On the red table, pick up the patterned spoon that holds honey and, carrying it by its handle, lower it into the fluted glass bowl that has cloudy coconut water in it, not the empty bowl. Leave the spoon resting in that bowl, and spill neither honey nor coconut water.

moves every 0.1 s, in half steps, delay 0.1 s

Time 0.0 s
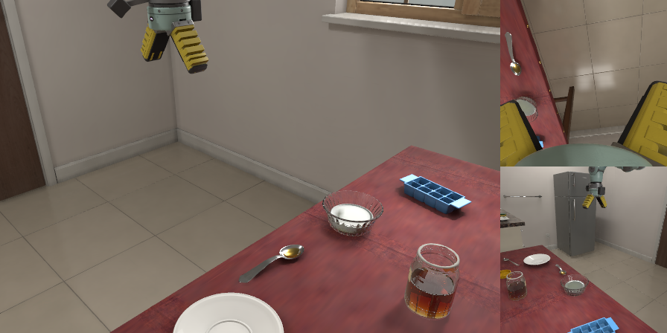C526 R466544439501600500427500568087e484492475

hold
R503500495498492501500
R509500485498480501500e511496491
R517500473497464503500e522492482
R525500464494446505500e526488479
R527502460491434505500e526488481
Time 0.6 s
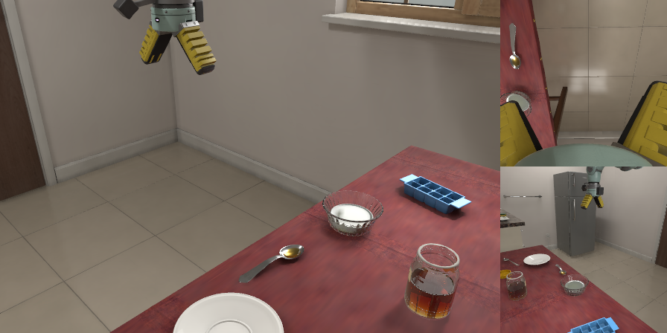C526 R468544435500600498415500553087e486491473

R529502459490430503500e516496485
R528500462491430502500e501508492
R527498460488428502460e489514493
R525500461490428500460
R525500464490428498460
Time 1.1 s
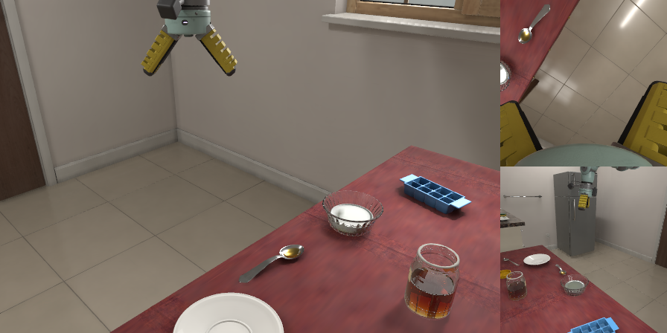C526 R476544424501599489400500491087e489491469

R525500464489428496500
R525502467491428495460
R525502467492430493460
R524500466492430493464
R525498464492428493500
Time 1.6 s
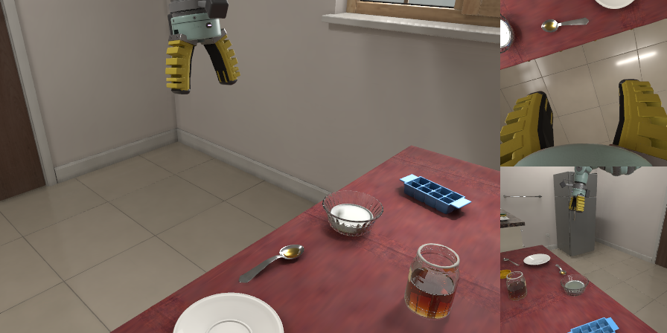C526 R482545415514598486427501432056e483496464

R525500467494428492500
R525500467495428491500
R524500466497428490500
R525500464498428488500
R525498461498430488500
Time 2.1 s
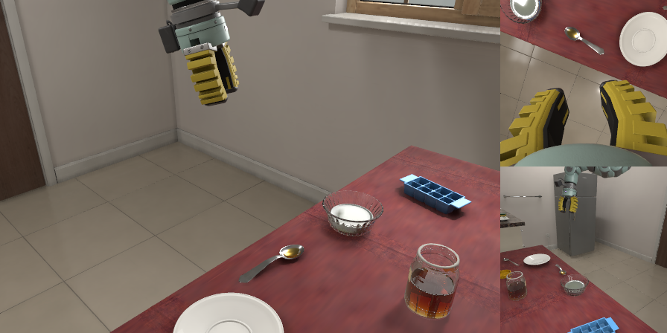C526 R489545406529596496485500401034e475498451

R527498460500430490500
R527500460502430490500
R525498461502436490500
R524498466502444493500
R520500471502456496500
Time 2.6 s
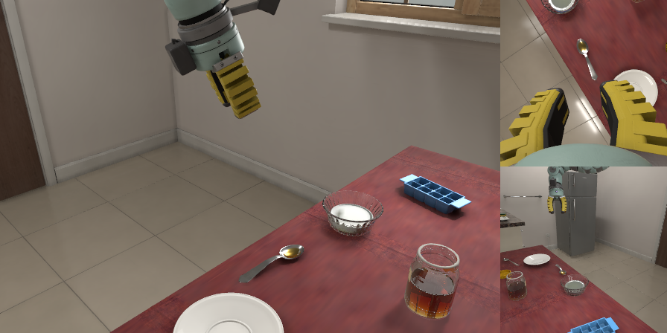C526 R496545396534592518545500411034e472493429

R516498479502470496500
R507498489500484497500
R503500495
hold
hold
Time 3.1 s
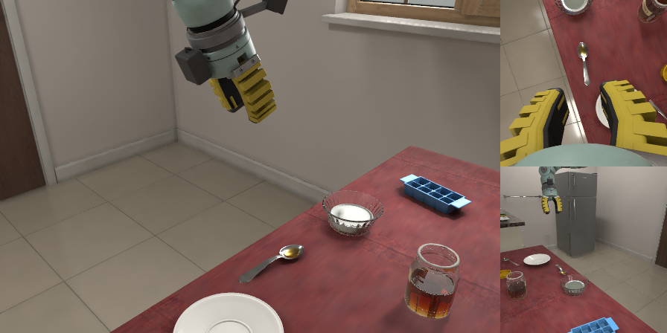C526 R499545392532591525562500421034e473487417

hold
R500502500
R500508500e503508500
R500518500e503520500
R500530500e503530500
R501538502e504536499
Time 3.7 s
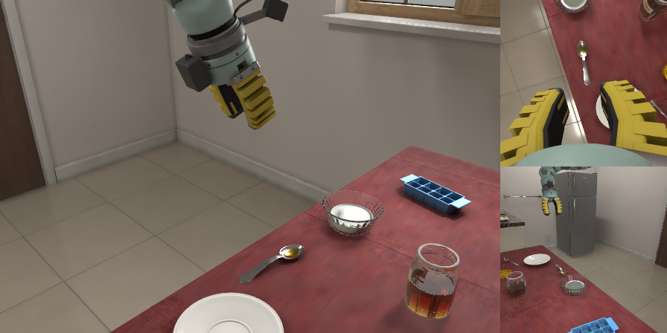C526 R499548392532591525561500421034e473489417

R500544500e496542498
R500546497e504546499
R501548494e510548500
R501552502e510552502
R498546501e510552502
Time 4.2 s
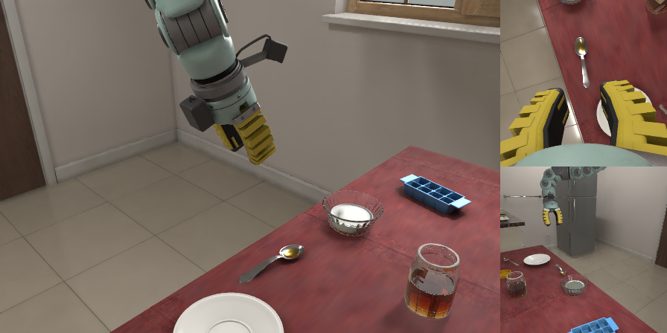C526 R499561392532591525561500421034e472500417

R498546501e507552502
R500548500e510552502
R499546498500500500500e508552501
R499544498e510552502
R500544500e510550502
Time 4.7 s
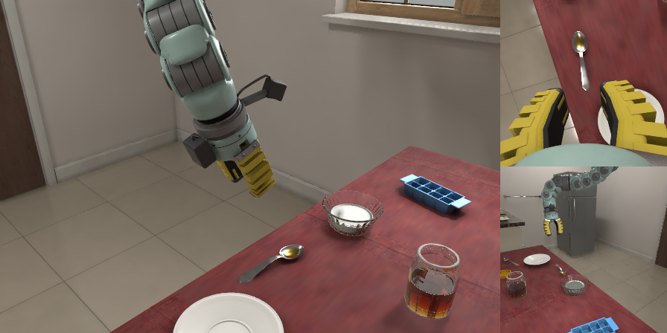C526 R499574392532591525561500421034e472513417

R500546500e507550502
R500548500e510550502
R497546500e507550502
R500546500e508550501
R500548500e508552501
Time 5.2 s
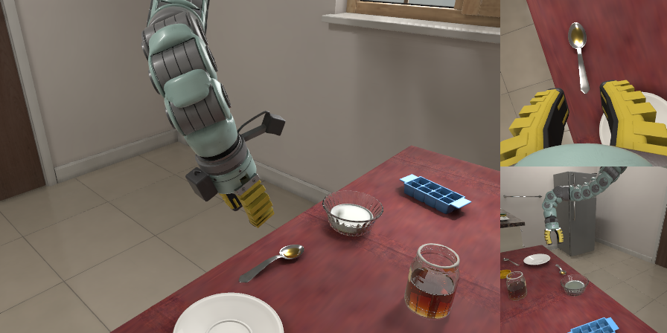C526 R499586392532591525561500421034e472525417

R502546499e510552502
R500546500e510550502
R498546501e506550501
R500546500e507552502
R499542498e511550504
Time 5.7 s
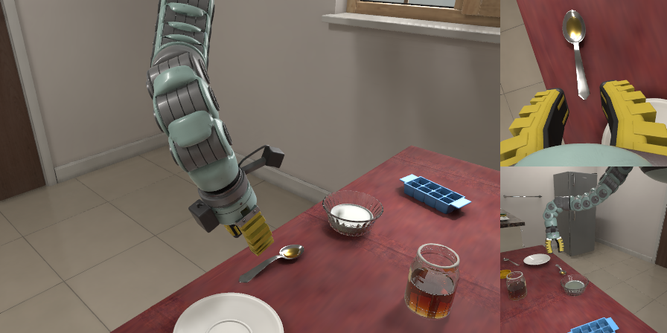C526 R499599392532591525561500421034e472538417

R499532498e505548503
R500522500
R500512500e518518503
Re518506503
hold
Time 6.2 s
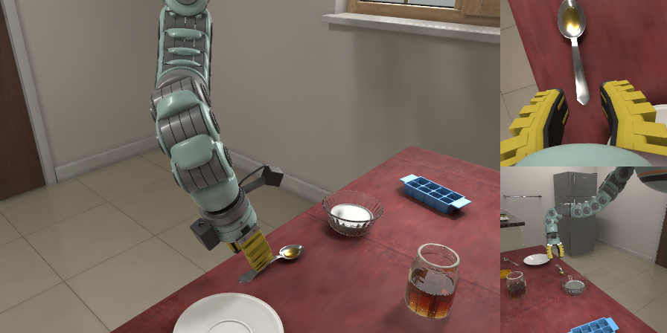C526 R499605392532591525561500421034e472547417

hold
hold
hold
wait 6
R506506508
R514512517
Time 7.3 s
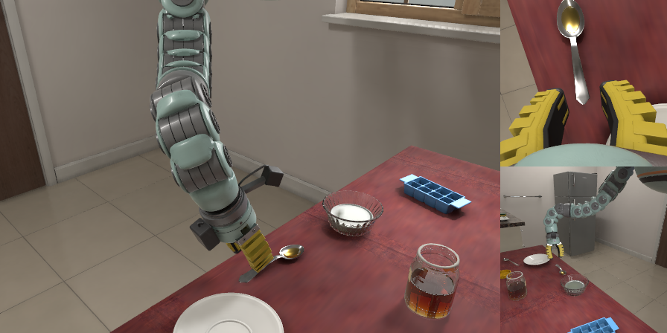C526 R499605392532591525561500421034e473547418

R523520525
R527524527
R526528526
R520530522
R513528513
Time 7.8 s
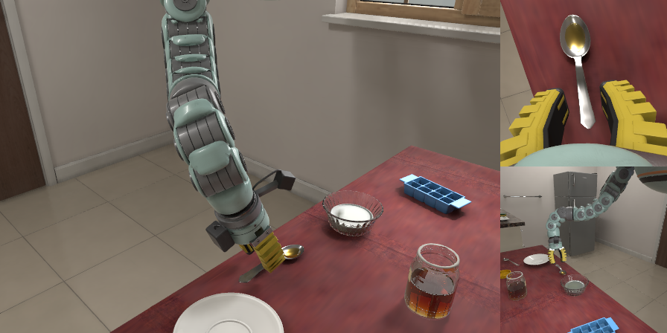C526 R504610398532591525561500421034e476551422

R508522507
R503516503
R501510502
hold
R500502500
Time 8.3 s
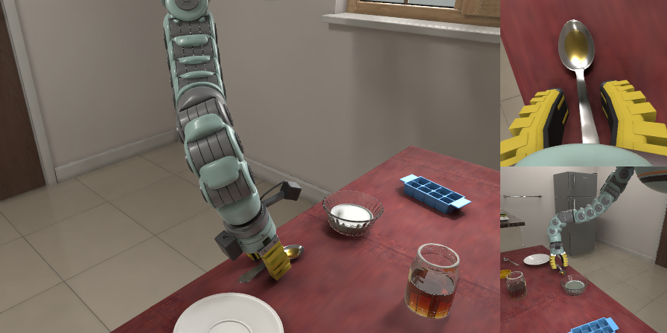C526 R506616400532591525561500421034e478552423

hold
hold
R500500500500500500474
hold
hold
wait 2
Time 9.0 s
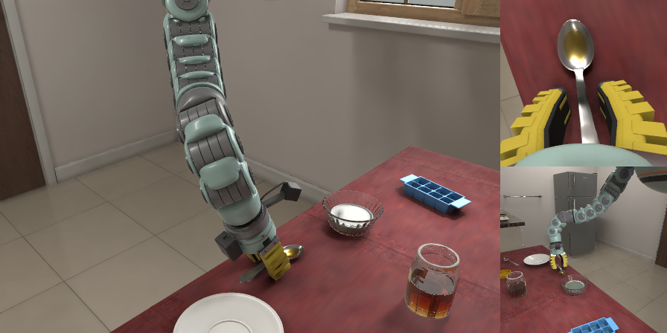C526 R506616400532591525561500421026e478552423

hold
hold
hold
hold
R501494502500500500497
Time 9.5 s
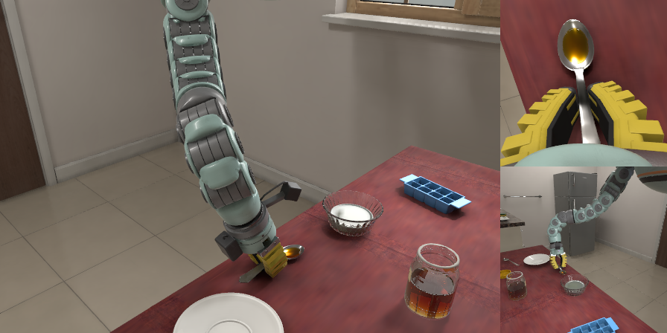C526 R506616400532591525561500421011e478552423

R501484502500500500505
R503472503
R507460505
R518450513502500499500
R530444522
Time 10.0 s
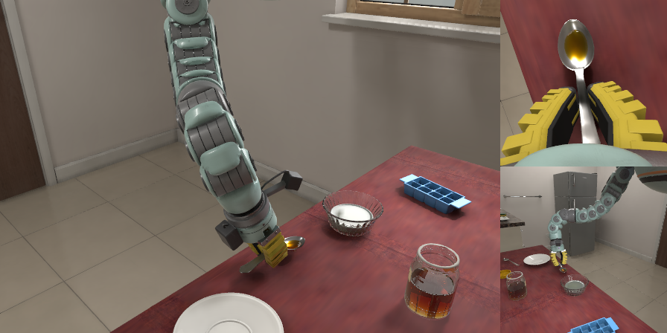C526 R507610400532592524561500421010e478553426

R546446535
R559452545
R571464553
R574476556
R572486558
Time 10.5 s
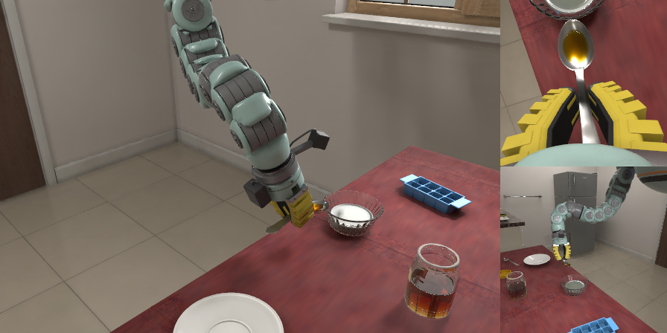C526 R519597410532591524561499421011e486551434

R567494551
R555502543
R543506535
R530506525
R520504515
